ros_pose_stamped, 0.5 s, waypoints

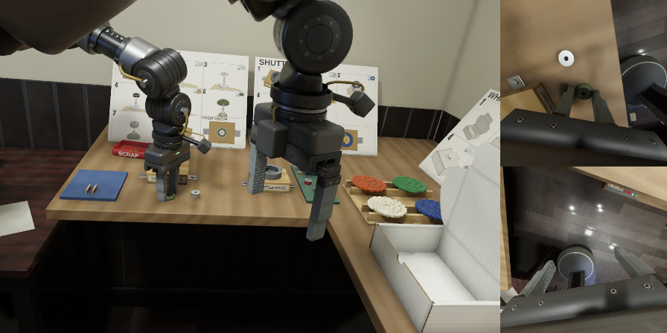R 565 -238 217, 0 0 -100, 0 -100 0, 110. L 596 190 12, 0 0 -100, -86 -51 0, 33. Camera 268 -554 462, 55 73 -41, 82 -56 10
right_pose: {position: {x: 0.5655, y: -0.2382, z: 0.2169}, orientation: {x: -1.000, y: 0.000, z: 0.000, w: 0.000}}
right_gripper: {position: 0.1100}
left_pose: {position: {x: 0.5958, y: 0.1898, z: 0.0122}, orientation: {x: -0.868, y: 0.496, z: -0.001, w: 0.000}}
left_gripper: {position: 0.0326}

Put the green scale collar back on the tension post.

right_pose: {position: {x: 0.5654, y: -0.2383, z: 0.2169}, orientation: {x: -1.000, y: 0.000, z: 0.000, w: 0.000}}
left_pose: {position: {x: 0.6012, y: 0.1995, z: 0.0954}, orientation: {x: -0.868, y: 0.496, z: -0.001, w: 0.000}}
left_gripper: {position: 0.0247}
